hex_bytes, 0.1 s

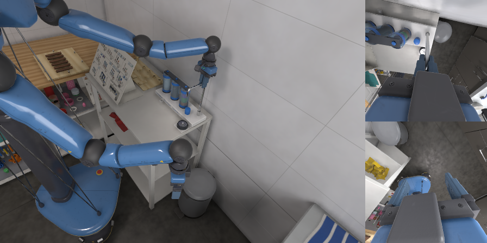R 54 774 400, 0 100 0, 4 0 -100, 94. L 179 663 917, -3 100 -1, 63 1 -78, 11. Base. Camera 931, 8 72 69, 99 -11 0

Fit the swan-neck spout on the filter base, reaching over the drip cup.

8008008008008008000007FF80881F800800800FF0800800800
